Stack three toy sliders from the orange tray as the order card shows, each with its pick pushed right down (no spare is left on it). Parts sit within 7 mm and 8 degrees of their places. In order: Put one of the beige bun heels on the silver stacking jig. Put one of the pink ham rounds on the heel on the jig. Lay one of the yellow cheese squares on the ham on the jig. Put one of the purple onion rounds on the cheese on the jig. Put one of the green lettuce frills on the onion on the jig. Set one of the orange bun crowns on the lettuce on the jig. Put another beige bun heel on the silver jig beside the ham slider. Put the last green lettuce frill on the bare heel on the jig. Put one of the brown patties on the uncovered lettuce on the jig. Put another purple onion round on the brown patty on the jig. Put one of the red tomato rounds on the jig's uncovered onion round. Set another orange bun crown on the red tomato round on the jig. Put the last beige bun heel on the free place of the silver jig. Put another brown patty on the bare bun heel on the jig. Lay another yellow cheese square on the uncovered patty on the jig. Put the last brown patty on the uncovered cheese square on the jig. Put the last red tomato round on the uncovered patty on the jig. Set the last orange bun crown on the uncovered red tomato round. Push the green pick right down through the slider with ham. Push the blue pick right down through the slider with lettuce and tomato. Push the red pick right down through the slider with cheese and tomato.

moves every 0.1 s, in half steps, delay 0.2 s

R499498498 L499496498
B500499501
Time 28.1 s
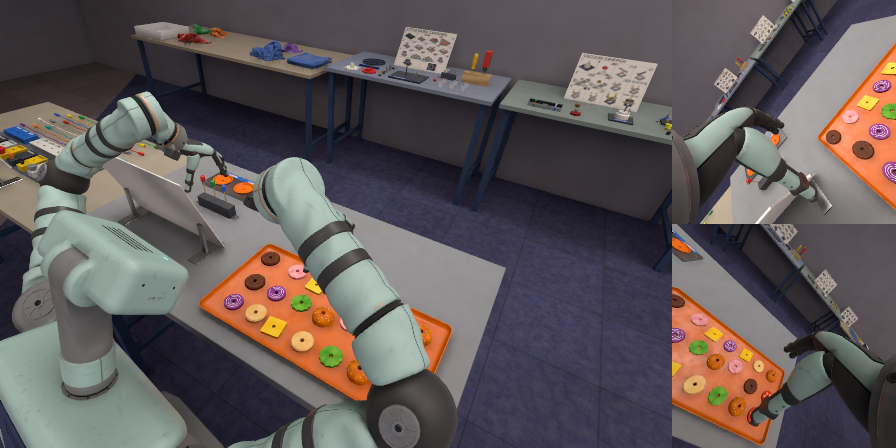C538 R499609371500600500562500579080t513490603i518589604m503590605e522595294 L428614435500600500438500421081t513510603i518411604m503410605e352611425

B499496504
B497491509
B495486514
B494482518
R502496492 B493478522
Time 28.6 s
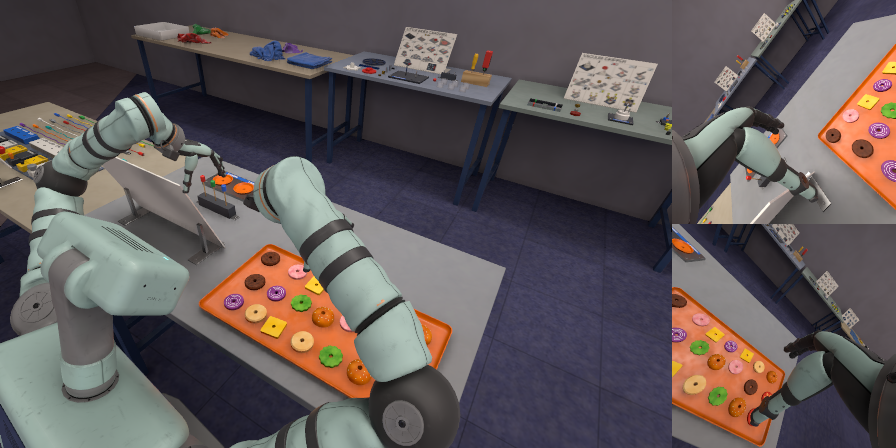C538 R499610371500600499560500580080t513490603i518589604m503590605e523595294 L426614433500600499440499420081t513510603i518411604m503410605e351611423

B491474526
L501498497 B490470531
B490466535
B489461539
B487458542
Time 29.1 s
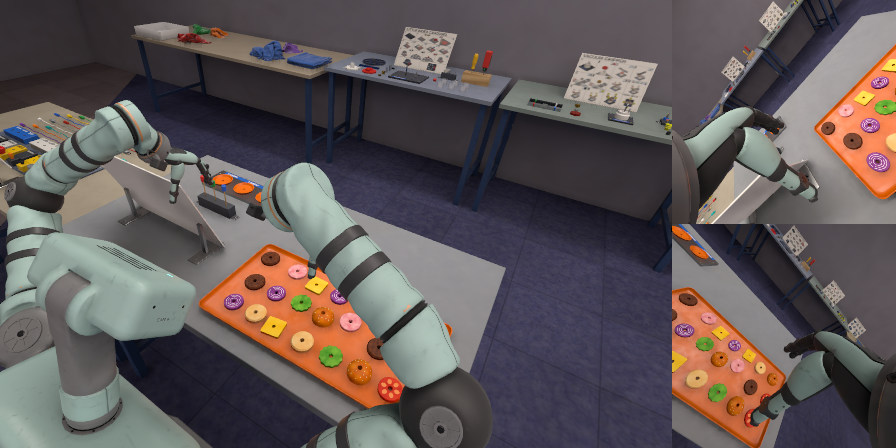C538 R500609368500600500552500585080t513490603i518589604m503590605e531595294 L422614423500600500448500415081t513510603i518411604m503410605e348611406

B486454546
B485451549
B485448552
B484445555
B483442558
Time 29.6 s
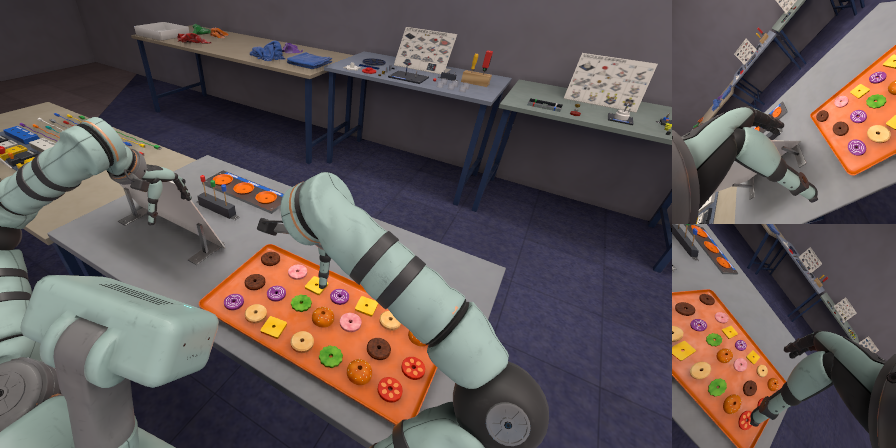C538 R503609363500600500536500593080t513490603i518589604m503590605e546595296 L416614404500600500464500407081t513510603i518411604m503410605e346611376

B483440560
B482437563
B482435565
B481433566
B481432568
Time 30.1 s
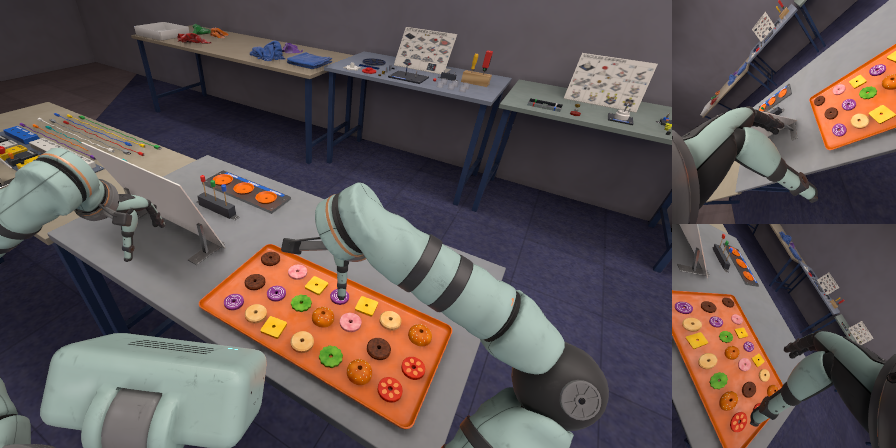C538 R508609359500600500514500599080t513490603i518589604m503590605e565595303 L414614378500600500486500401081t513510603i518411604m503410605e353611336

B481431569
B481430569
B481429571
B481429571
B480429571
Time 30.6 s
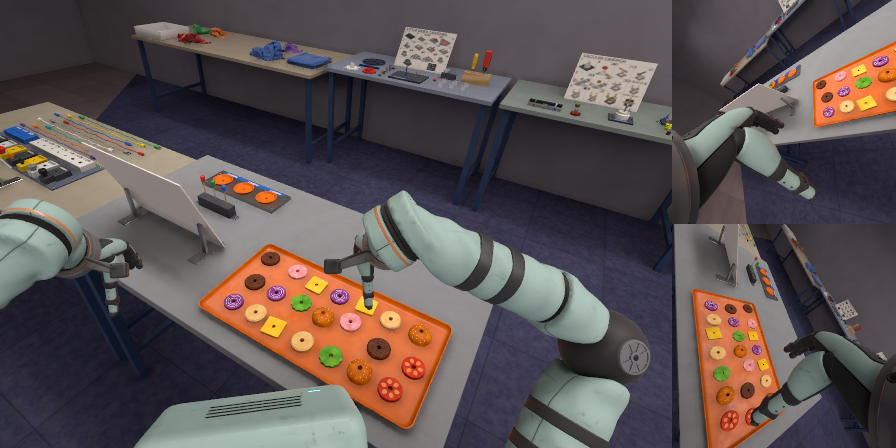C538 R515609355500600500487500599080t513490603i518589604m503590605e584595316 L420614349500600500513500401081t513510603i518411604m503410605e371611292

B480429571
B481430570
B481431569
B481432568
B481434566
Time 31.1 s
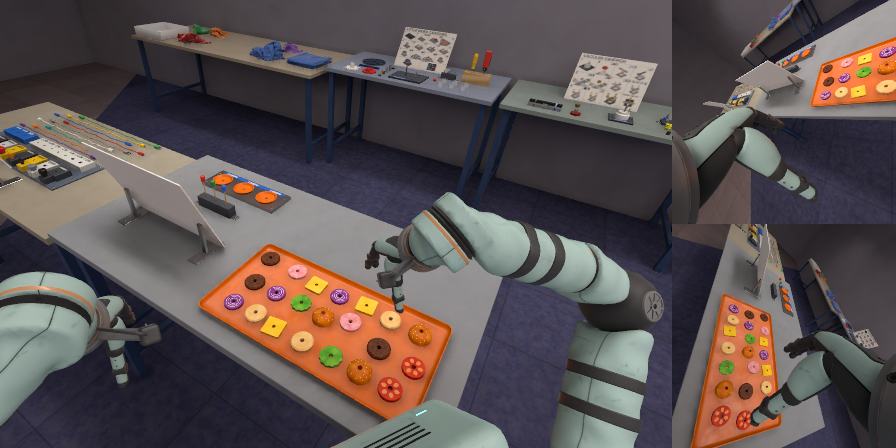C538 R523609353500600500461500592080t513490603i518589604m503590605e600595334 L433614321500600500539500408081t513510603i518411604m503410605e401611253

B482435565
B483437563
B483439561
B483441558
B484444555
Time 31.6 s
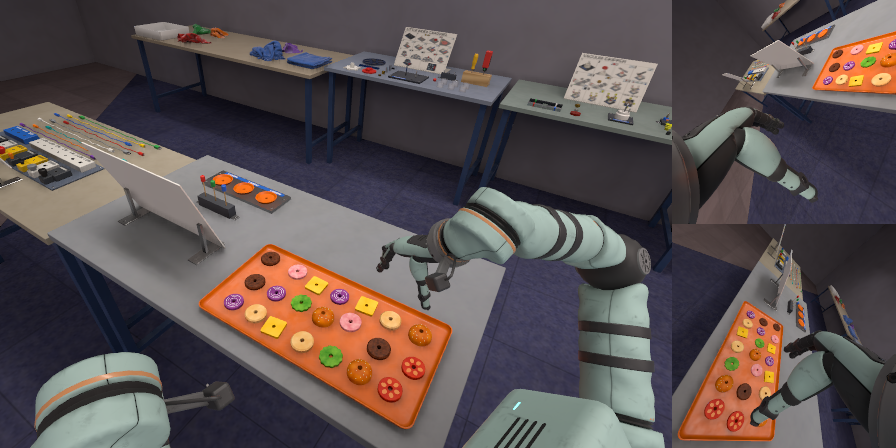C538 R531609353500600500439500579080t513490603i518589604m503590605e610595355 L452614300500600500561500421081t513510603i518411604m503410605e438611226

B485448553
B485451550
B486454546
B487457543
B488461539
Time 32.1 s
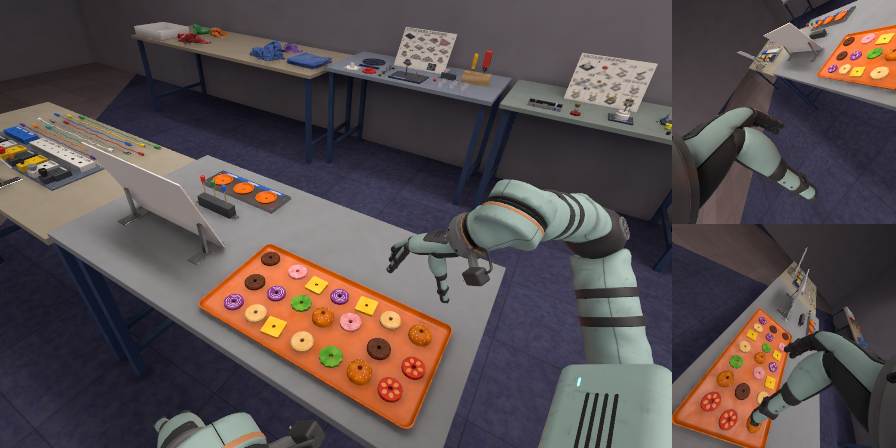C538 R537609355500600500424500565080t513490603i518589604m503590605e614595373 L470614286500600500576500435081t513510603i518411604m503410605e473611211

B489465535
B491469531
B492473527
B493477523
B494481519
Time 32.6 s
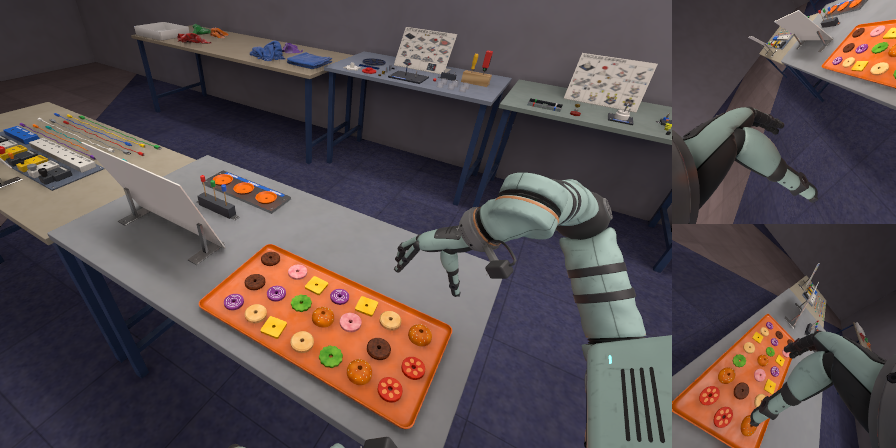C538 R541609357500600500415500553080t513490603i518589604m503590605e614595388 L485614280500600500585500447081t513510603i518411604m503410605e503611205

B495486514
B496491510
B498495506
B500497502
B500496501
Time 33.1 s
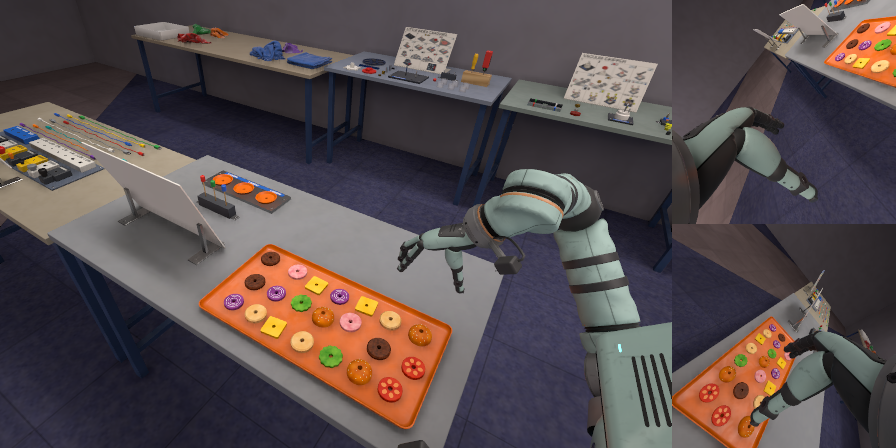C538 R542609358500600500413500549080t513490603i518589604m503590605e614595392 L490614278500600500587500451081t513510603i518411604m503410605e511611204

B498491503
B497486505
B497481507
B496475508
B495470510
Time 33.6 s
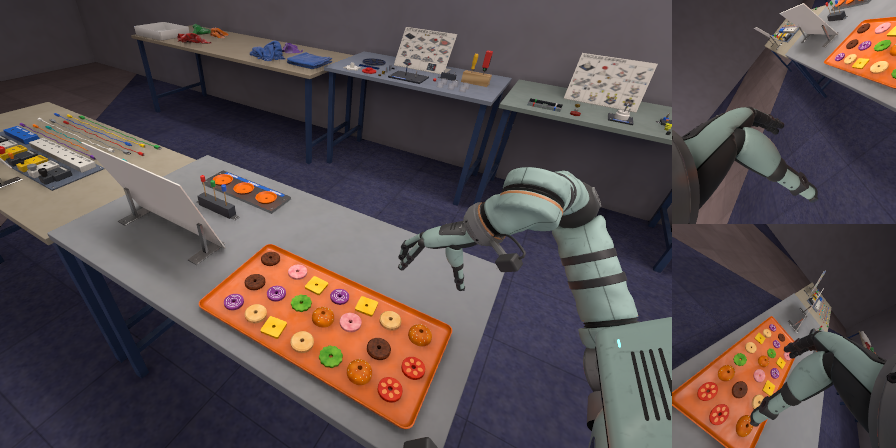C538 R545609361500600500412500547080t513490603i518589604m503590605e616595397 L494614280500600500588500453081t513510603i518411604m503410605e517611207

B495466512
B494462514
B493457515
B493453516
B492449517
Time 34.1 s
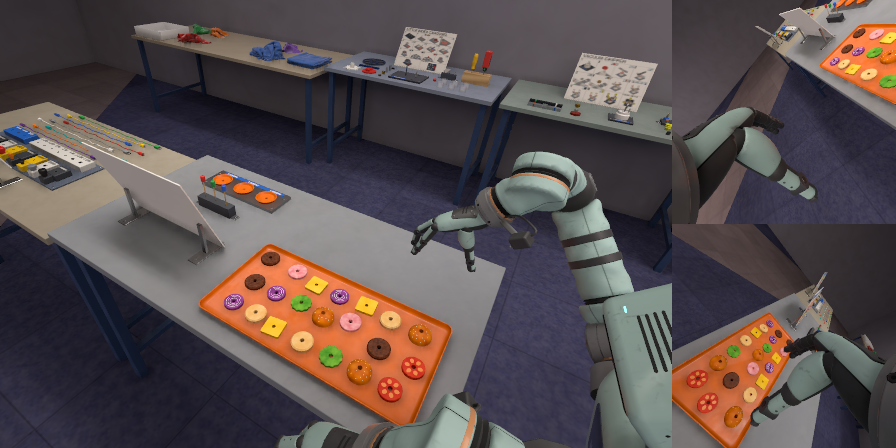C538 R551609371500600500410500544080t513490603i518589604m503590605e621595408 L504614288501600500590500456081t513510603i518411604m503410605e528611215

B492446519
B491442520
B491439521
B491437522
B490434523
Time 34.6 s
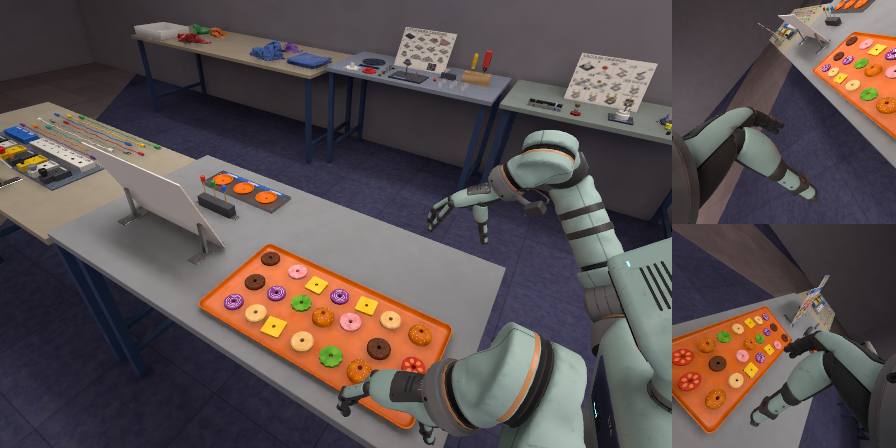C538 R562609390500600500407500537080t513490603i518589604m503590605e629595431 L521614304501600500593500463081t513510603i518411604m503410605e550611232

B489432524
B490431524
B490429524
B489428525
B489428525
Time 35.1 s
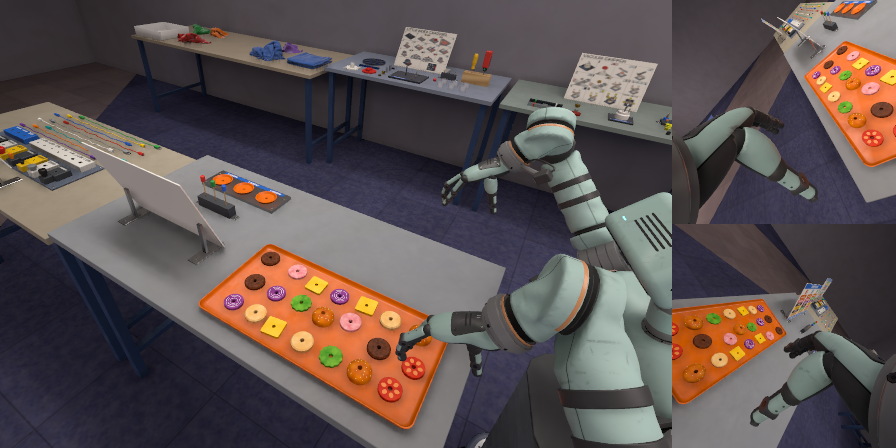C538 R575609414500600500404500529080t513490603i518589604m503590605e637595461 L542614325500600500596500471081t513510603i518411604m503410605e576611255

B490428525
B490428525
B489429525
B489430524
B490431524
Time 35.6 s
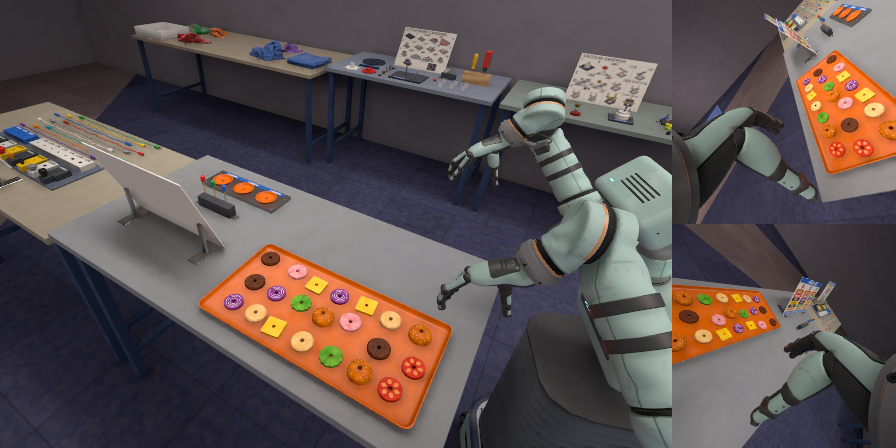C538 R585609442500600500402500519080t513490603i518589604m503590605e642595494 L561614349500600500598500481081t513510603i518411604m503410605e601611283

B490432524
B490435523
B491437521
B491440520
B491443520
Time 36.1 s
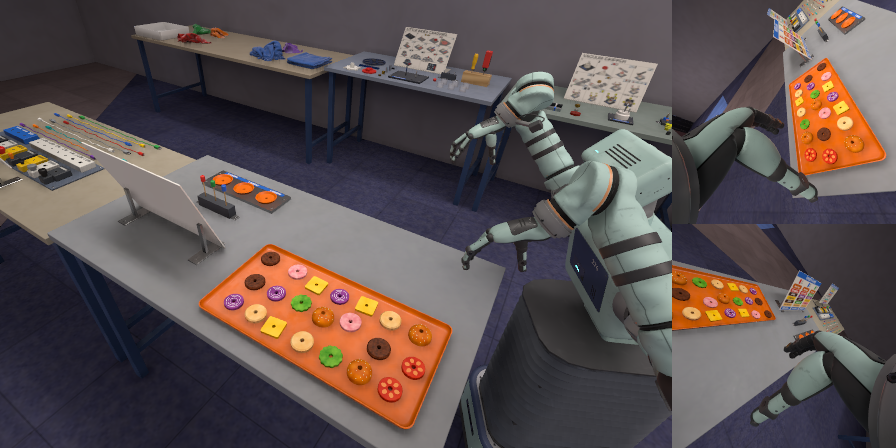C538 R592609468500600500401500510080t513490603i518589604m503590605e644595525 L576614374500600500599500490081t513510603i518411604m503410605e623611312

B492446519
B493450517
B493454516
B493458515
B494463513
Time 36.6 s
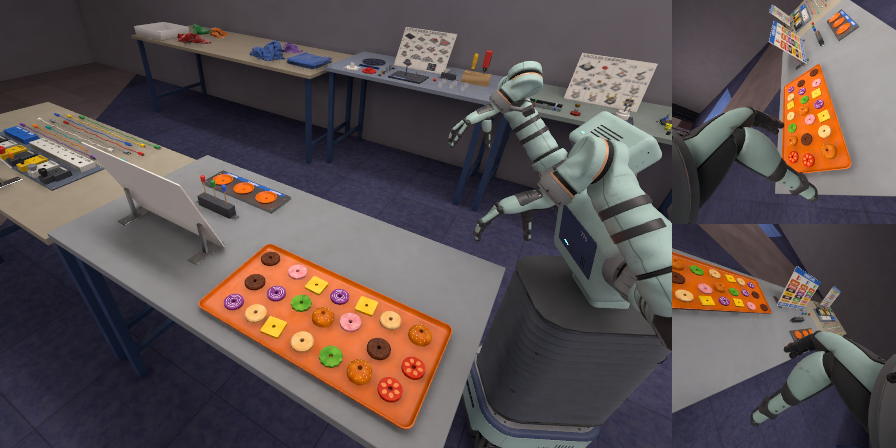C538 R596609490500600500400500503080t513490603i518589604m503590605e644595551 L587614395500600500600500497081t513510603i518411604m503410605e639611337

B495467511
B495472510
B496477509
B497481506
L502498496 B498486504
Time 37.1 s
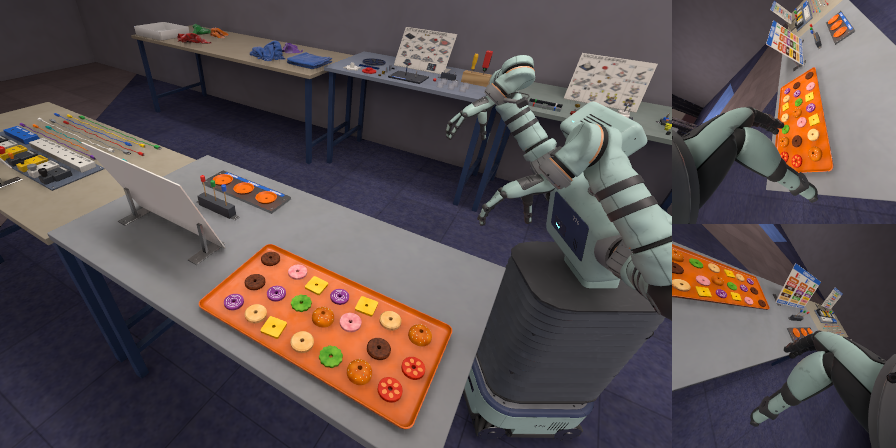C538 R598609504500600500400500498080t513490603i518589604m503590605e642595570 L594614409500600500600500502081t513510603i518411604m503410605e649611355

B499492503
hold
B501497504
B503493511
B505488519
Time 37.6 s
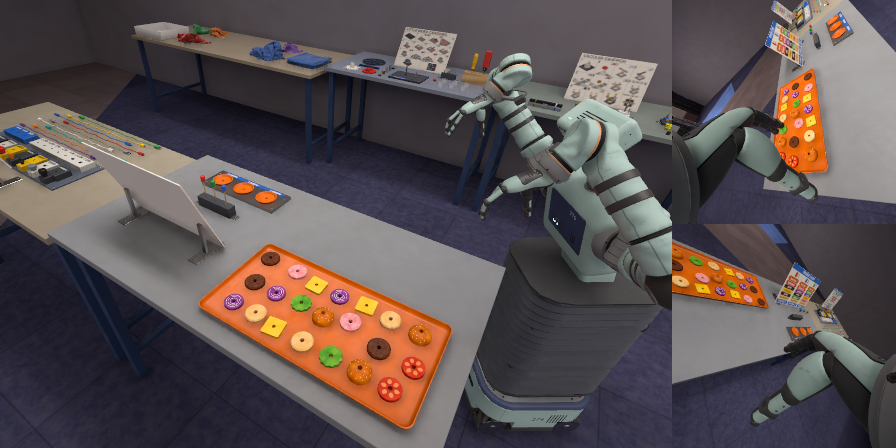C538 R598609507500600500400500497080t513490603i518589604m503590605e642595573 L595614412500600500600500503081t513510603i518411604m503410605e651611359

B507483526
B509478534
B511473541
B513469547
B515466553
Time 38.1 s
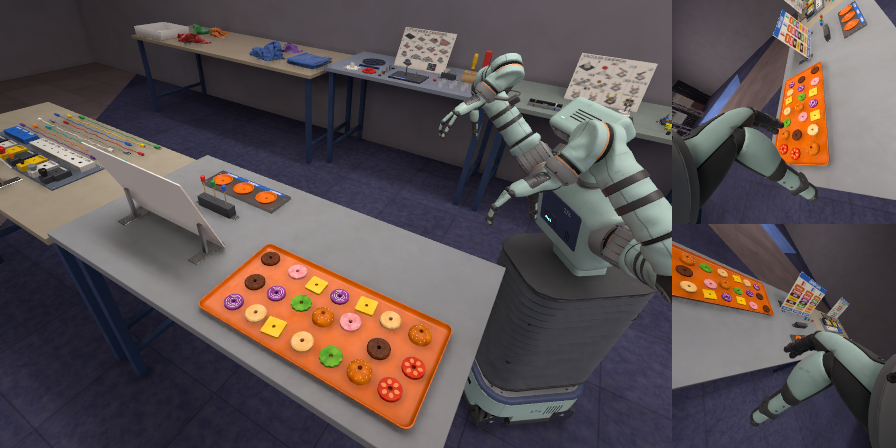C538 R590609504500600500401500485080t513490603i518589604m503590605e626595575 L598614408500600500599500515081t513510603i518411604m503410605e660611363

B517462559
B519458564
B520455569
B521453573
B523451576
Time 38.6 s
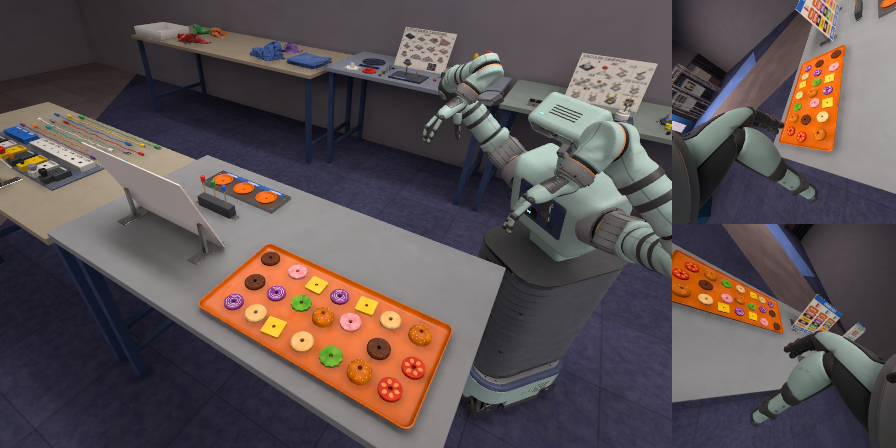C538 R577609496500600500406500465080t513490603i518589604m503590605e601595574 L604614404500600500594500535081t513510603i518411604m503410605e672611372

B524450579
B524449580
B524448581
B524447582
B524448581
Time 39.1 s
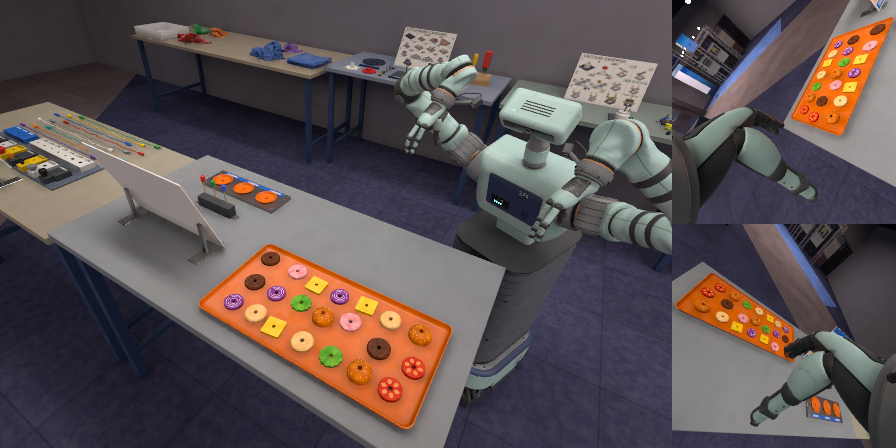C538 R561609481500600500421500439080t513490603i518589604m503590605e562595562 L614614401500600500579500561081t513510603i518411604m503410605e689611390

B524449580
B523450578
B522451575
B522453572
B520456568
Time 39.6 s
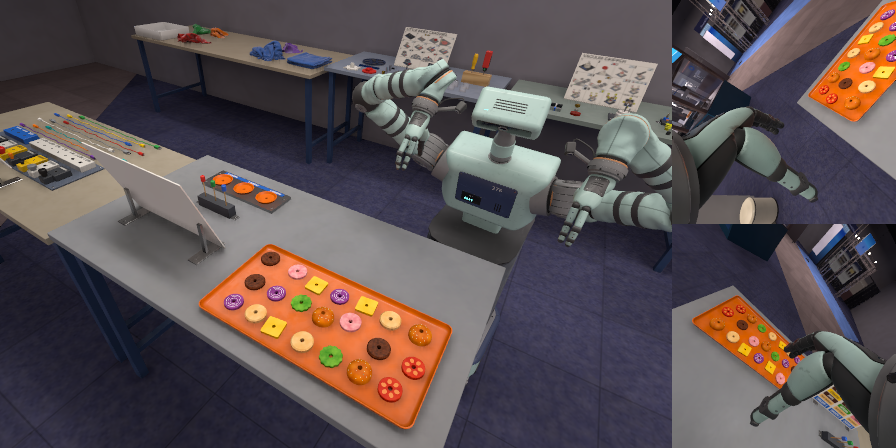C538 R550610461500600500443500418080t513490603i518589604m503590605e526595538 L625614402500600500557500582081t513510603i518411604m503410605e700611413

B518459563
B517463558
B515467552
B513470546
B511474539
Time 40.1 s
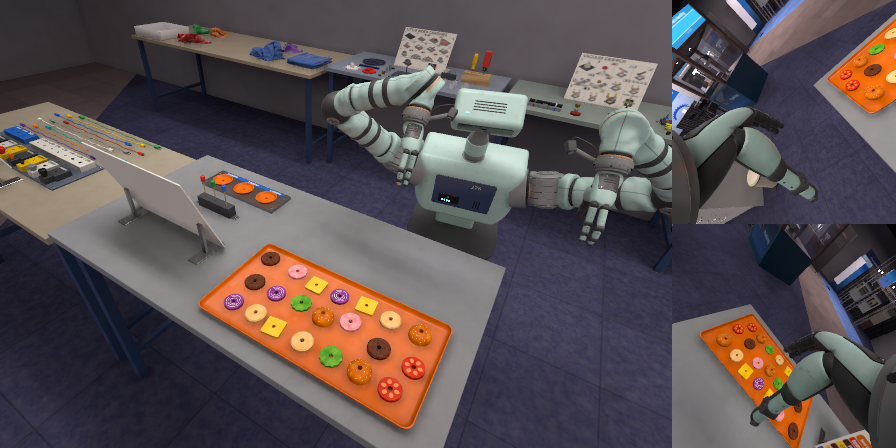C538 R546609442500600500467500406080t513490603i518589604m503590605e500595507 L634614404500600500533500594081t513510603i518411604m503410605e704611438

B508479532
B506484525
B505489517
B503494509
hold
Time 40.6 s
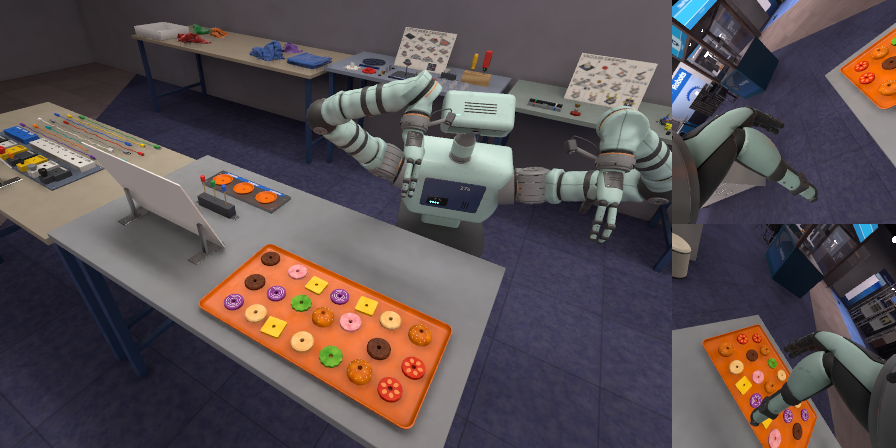C538 R546609434500600500477500403080t513490603i518589604m503590605e494595494 L637614406500600500523500597081t513510603i518411604m503410605e703611447

hold
hold
hold
hold
E499500
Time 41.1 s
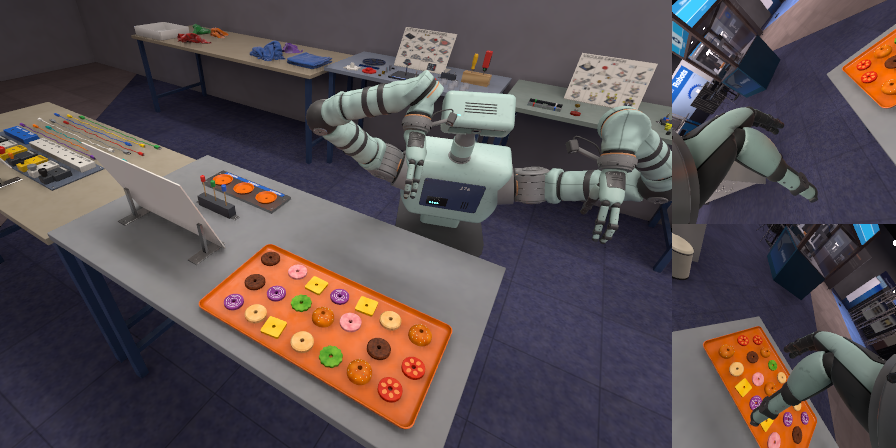C538 R547609433500600500478500402080t513490603i518589604m503590605e493595492 L638614406500600500522500598081t513510603i518411604m503410605e703611448

E485499
E459496
E426492
E395489
E374487
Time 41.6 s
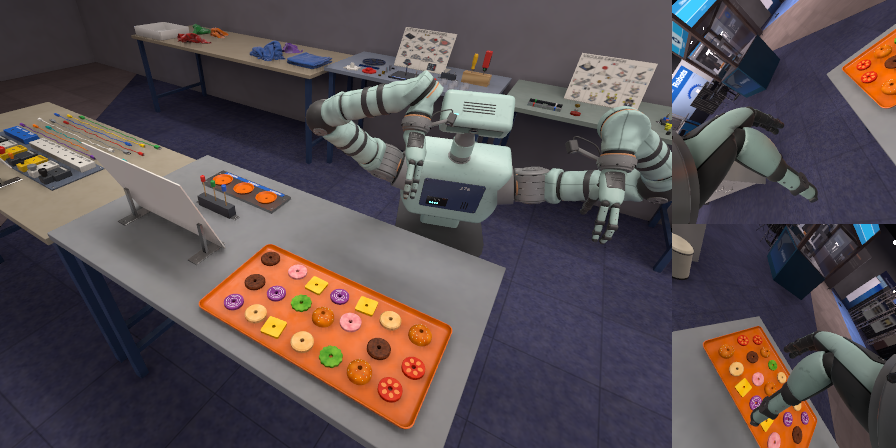C538 R546609433500600500478500402080t513490603i518589604m503590605e493595492 L638614406500600500522500598081t513510603i518411604m503410605e703611448

E366487
E372487
E391489
E422492
hold
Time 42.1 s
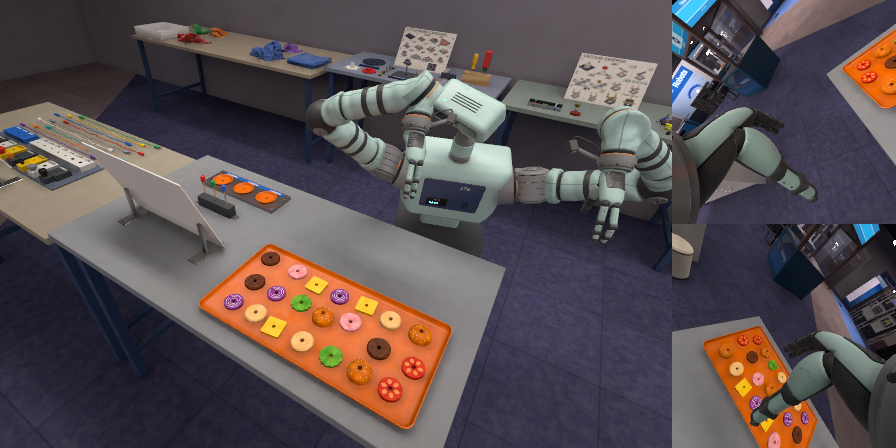C538 R546609433500600500478500402080t513490603i518589604m503590605e493595492 L638614406500600500522500598081t513510603i518411604m503410605e703611448

hold
hold
hold
hold
hold
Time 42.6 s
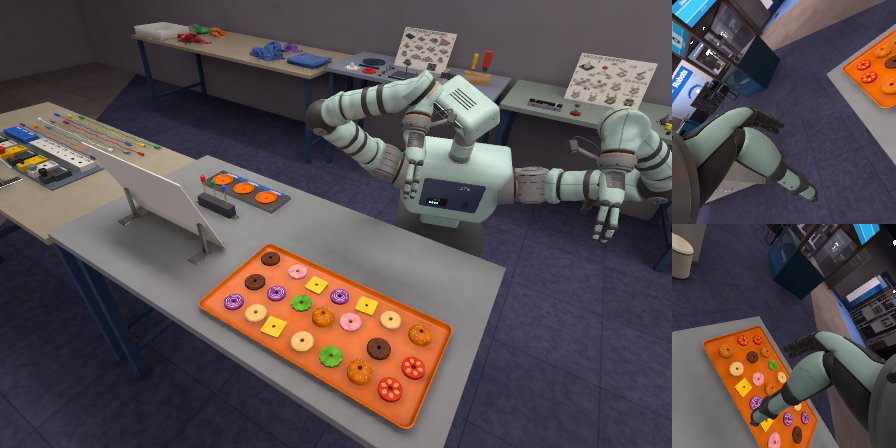C538 R546609433500600500478500402080t513490603i518589604m503590605e493595492 L638614406500600500522500598081t513510603i518411604m503410605e703611448

hold
R487510494500502500500
R474526480500506500500t500502501i500498501m500497500
R459544466500518500500t500508501i500492501m500492500
R445558457500528500500i500492501m500498500
R441564453500532500500t500512502i500493501m500495500
R439566452499534502500t500501500i500499500m500498500
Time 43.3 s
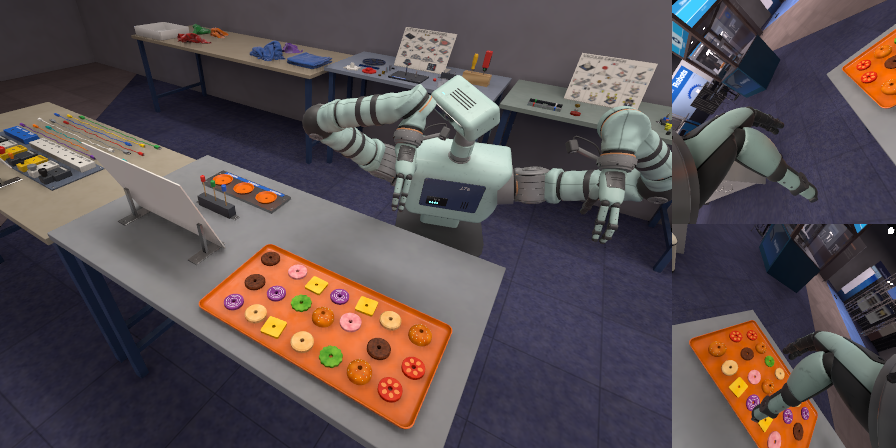C538 R540617427500600501469501405076t513495604i518583606m503585605e490598491 L638614406500600500522500598081t513510603i518411604m503410605e703611448

R438568449497534501500t500502500i500497500m500495500
R438568449497534501500m500495500
R438568449499534502500t500512501i500493501m500495500
R438568449499534502500t500500499i500500499m500498500
R438566449497534501500t500507500i500496500m500497500
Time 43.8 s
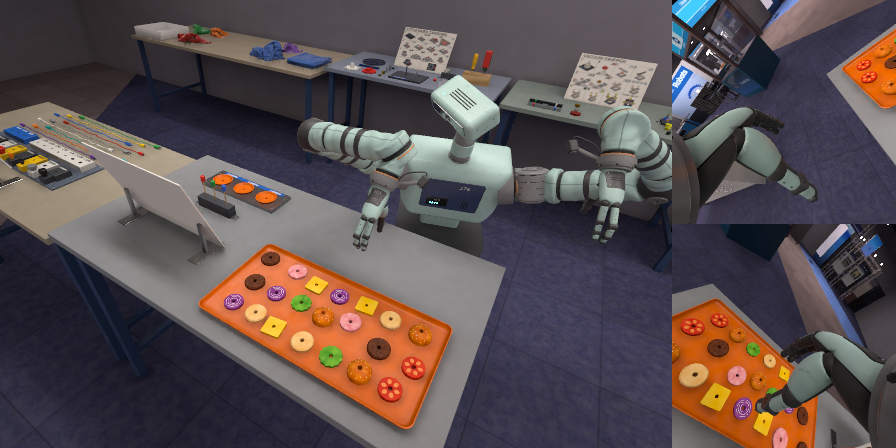C538 R521639411500600501438501422062t513503605i518576606m503578605e487608485 L638614406500600500522500598081t513510603i518411604m503410605e703611448

R438568449497534501500t501519498i500488499m500492499
R440568450497534501500t500496500i500502500m500501500
R438568449497534501500m500503500
R437568451499534502500
R438566449499534502500
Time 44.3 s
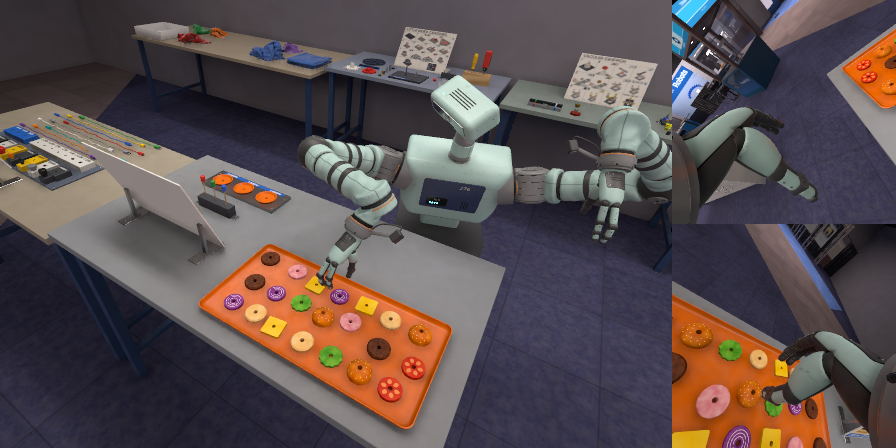C538 R505656397500600500418501443050t513510605i518572606m504575605e488615478 L638614406500600500522500598081t513510603i518411604m503410605e703611448

R440566450497534501500
R442564451496532503500
R451552460496522503500
R465538471497510501500
R480520486497504501500
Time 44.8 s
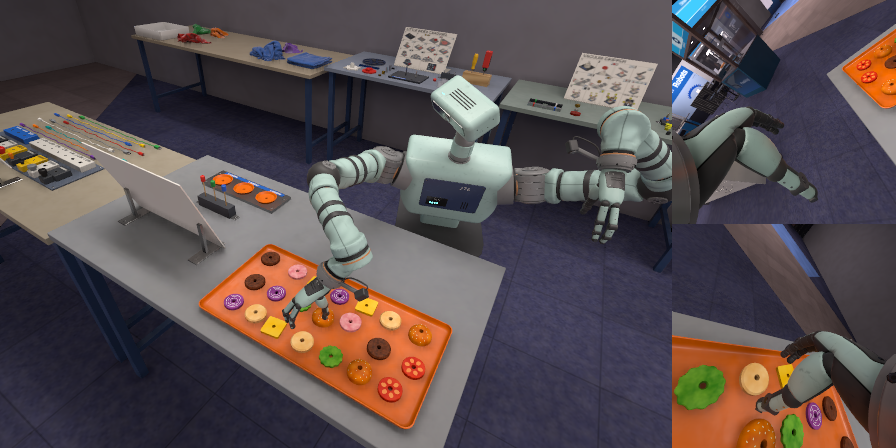C538 R489675383500600501404500471064t513501605i518577606m503578605e495626465 L638614406500600500522500598081t513510603i518411604m503410605e703611448

R493506496
R498498499
hold
hold
R501498503
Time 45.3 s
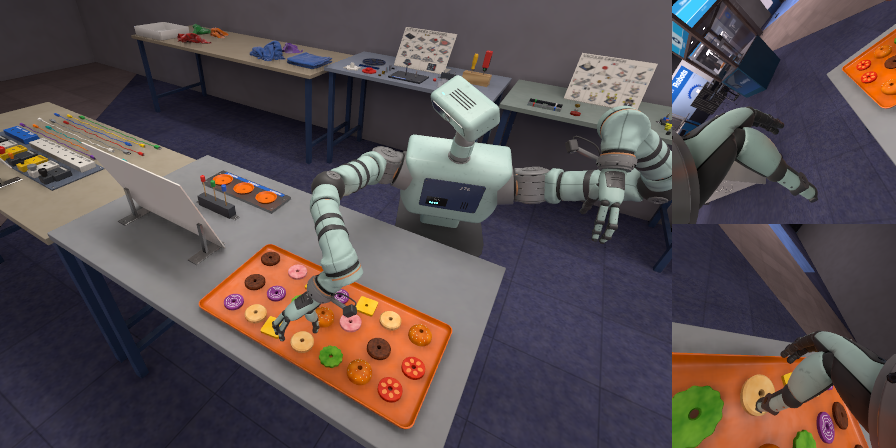C538 R484680380500600500403500474064t513501605i518577606m503578605e498632462 L638614406500600500522500598081t513510603i518411604m503410605e703611448

hold
R500494504
R502494505
hold
R500496504
hold
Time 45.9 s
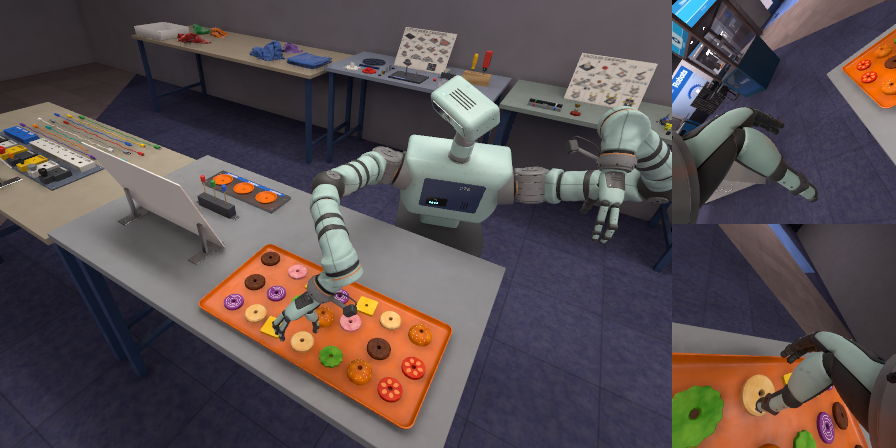C538 R485680380500600500403499474064t513501605i518577606m503578605e498631462 L638614406500600500522500598081t513510603i518411604m503410605e703611448

hold
B501504497
B502515488
B503527480
B503529478
B502520485
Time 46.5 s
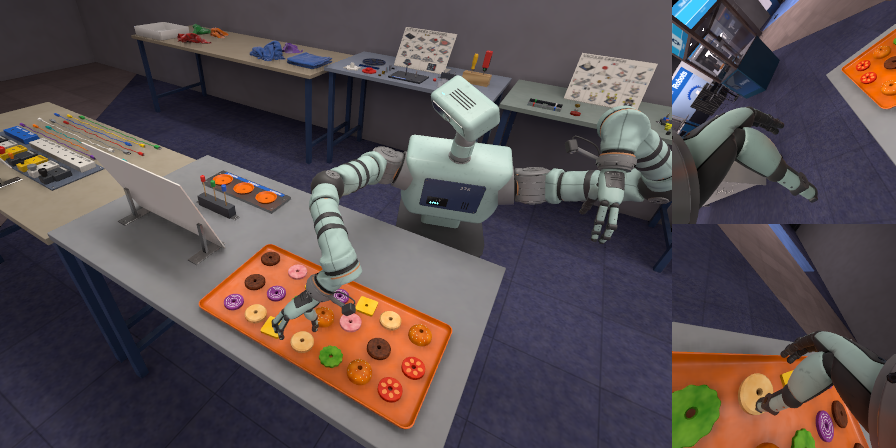C538 R484680381500600499403500475064t513501605i518577606m503578605e500631463 L637613405501600500523500597081t513510603i518411604m503410605e704611445

hold
hold
hold
hold
hold
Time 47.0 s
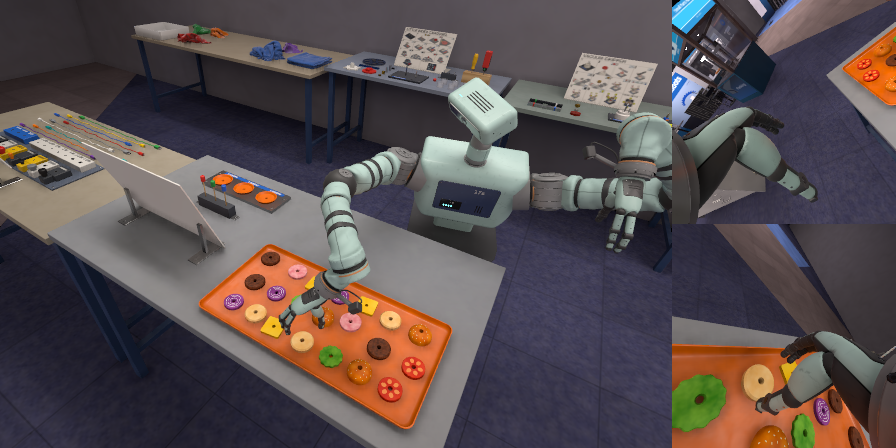C538 R487679383499600500402499480064t513501605i518577606m503578605e504631465 L642614400500600500528500596081t513510603i518411604m503410605e708610438

hold
hold
hold
hold
R498500504
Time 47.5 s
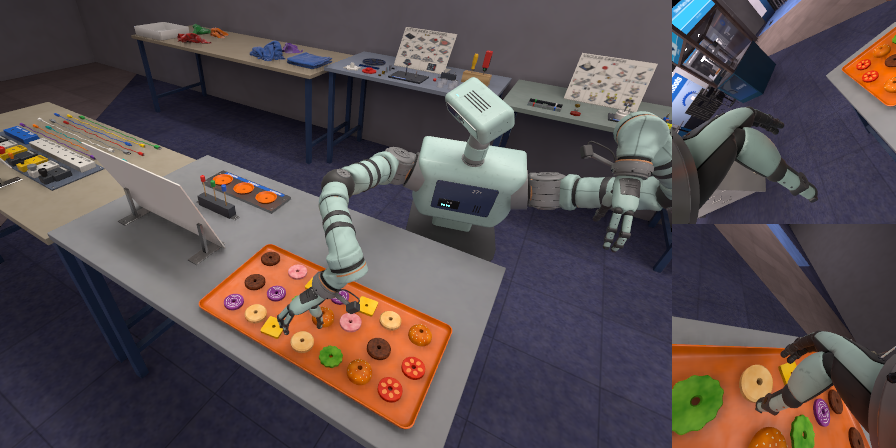C538 R487679383499600500402499480064t513501605i518577606m503578605e504631464 L642614400500600500528500596081t513510603i518411604m503410605e708611438

R501504503
R504506502
R501508503
R499510502
R499508502
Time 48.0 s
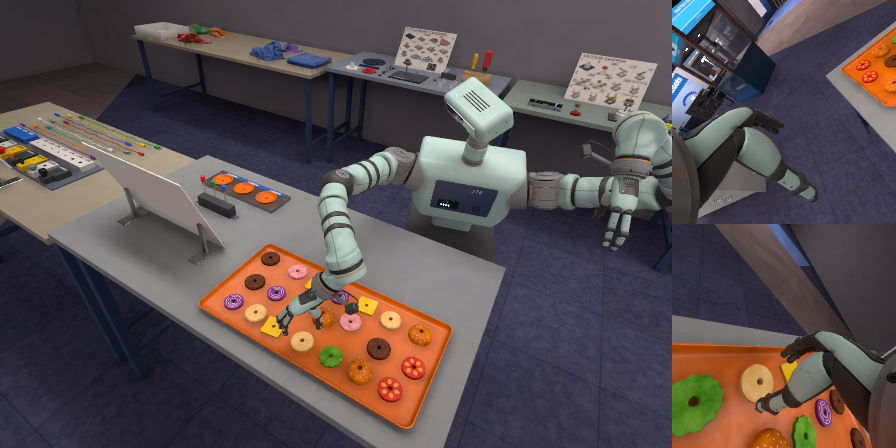C538 R486681383500600500402499480064t513501605i518577606m503578605e504632464 L641614400500600500528500596081t513510603i518411604m503410605e708611438

R501508503
R501508503
R501508503
R501508503
R501508503
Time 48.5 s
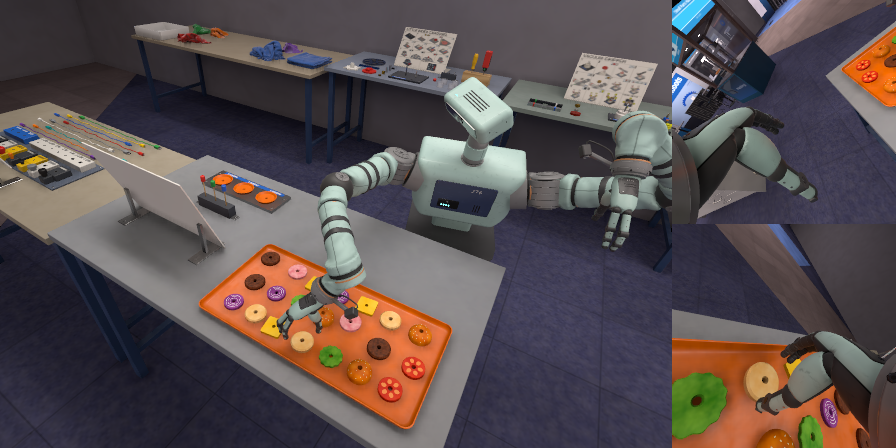C538 R486684383500600500402499480064t513501605i518577606m503578605e504634464 L641614400500600500528500596081t513510603i518411604m503410605e708611438

R501508503
R501508503
R498508504
R498506504
R501506503
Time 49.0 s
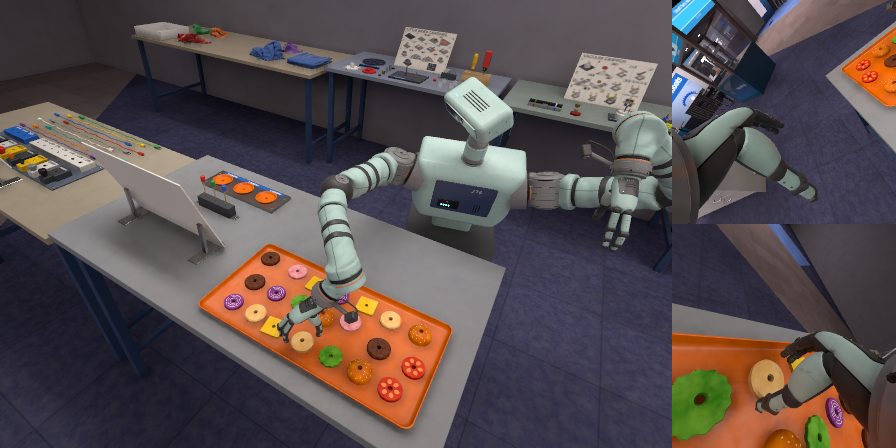C538 R486687383500600500402500480064t513501605i518577606m503578605e504635464 L641614400500600500528500596081t513510603i518411604m503410605e708611438

R501508503
R501508503
R501508503
R500508504
R500508504
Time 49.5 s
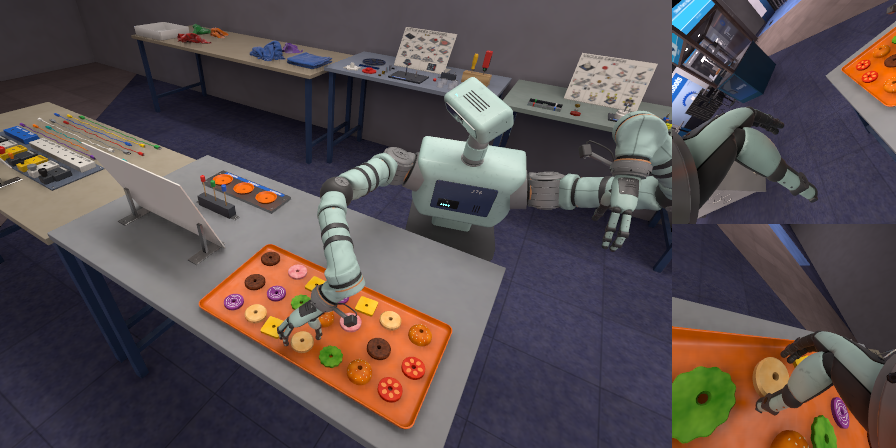C538 R486691383500600500402499480064t513501605i518577606m503578605e504637463 L641614400500600500528500596081t513510603i518411604m503410605e708611438

R499508502
R501508503
R501496503t500499500
Rt500505500i500496500m500497500
Rt500512500i500492500m500495500
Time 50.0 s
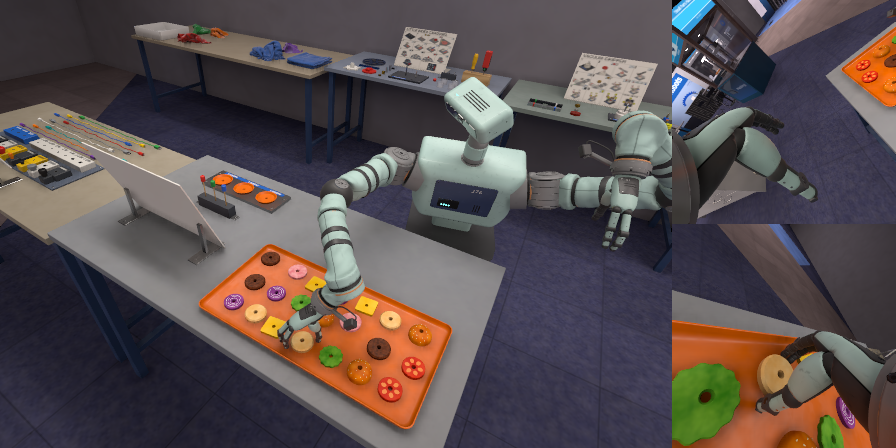C538 R486693383500600500402499480064t513501605i518577606m504578605e504638463 L641614401500600500528500596081t513510603i518411604m503410605e708611438

Rt500515500i500491500m500495500
Rt500514499
Rt501513499i500490500m500493500
Rt501509499i500491500
R501496503t501500500i500497500m500497500
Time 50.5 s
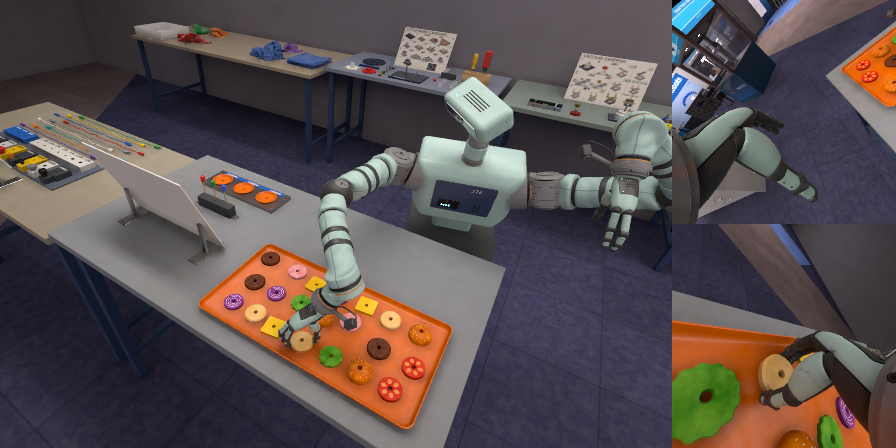C538 R486692383500600500402500480051t513509605i518572606m504573605e504638463 L641614400500600500528500596081t513510603i518411604m503410605e708611438

R501494503
Rt500502500m500499500
hold
hold
R500476504
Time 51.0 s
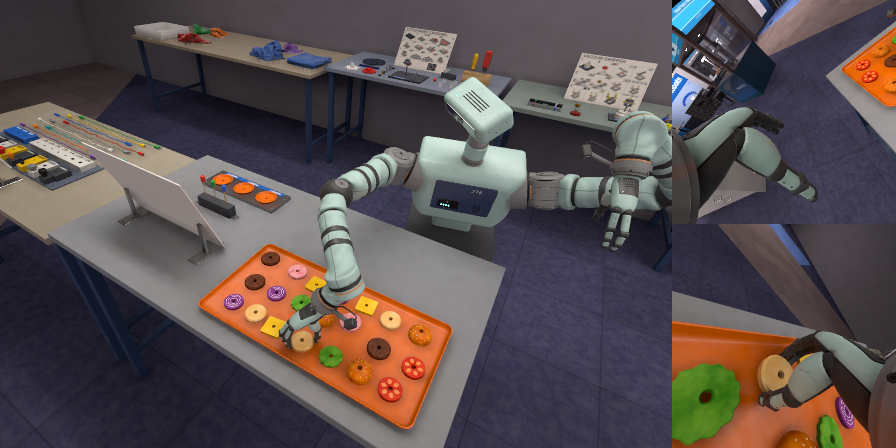C538 R486692383500600500402500480051t513507605i518571606m504571605e504638463 L641614400500600500528500596081t513510603i518411604m503410605e708611438

R499454508
R490442533500506500500
R481438559500510500500
R470452581500512500500
R464470595501516498500
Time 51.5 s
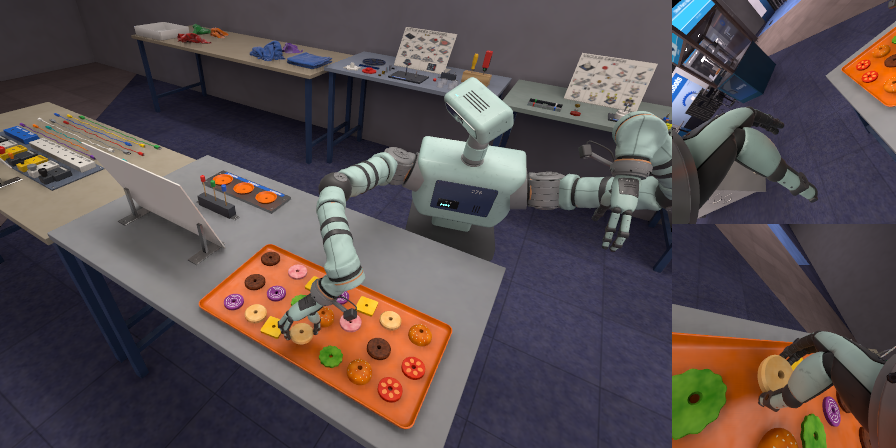C538 R485684386499600499402499482051t513507605i518571606m504571605e502633466 L641614400500600500528500596081t513510603i518411604m503410605e708611438

R463484602503518499500
R463492602503518499500
R463492602503518499500
R462492603503518499500
R462494603503518499500
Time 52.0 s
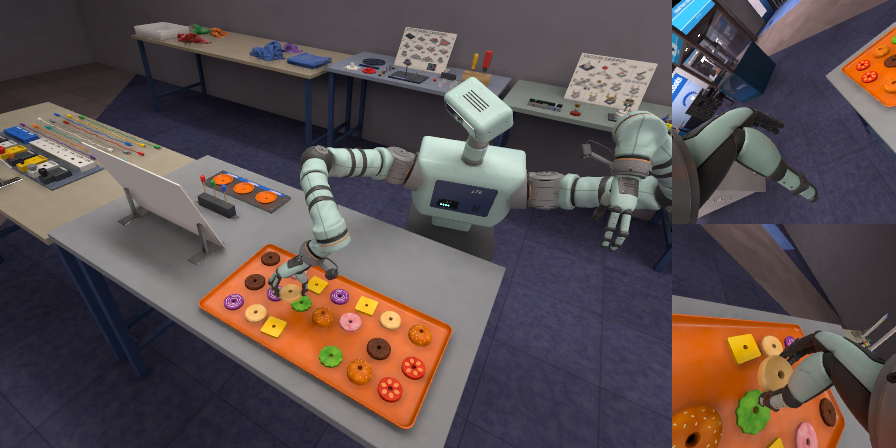C538 R476677410499600499400499496051t513507605i518571606m504571605e488624487 L641614400500600500528500596081t513510603i518411604m503410605e708611438

R462494603503518499500
R463494602503518499500
R463494602502518501500
R463492602500518500500
R462492604501518498500
